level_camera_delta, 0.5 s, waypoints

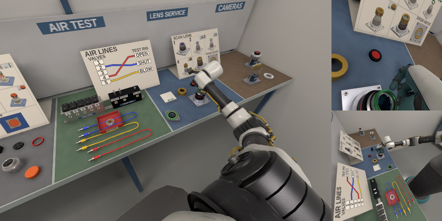R 225 518 653, 0 100 0, 24 0 97, 31, tips 15 15 108, 16 79 109, 6 44 68, -10 41 59, -22 40 54. Base. Head -36 46. Camera 1477, 1 73 68, 100 -1 0

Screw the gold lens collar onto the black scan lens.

R500462500500500500501t500500500m500500505r500500505l500500503 B500500500
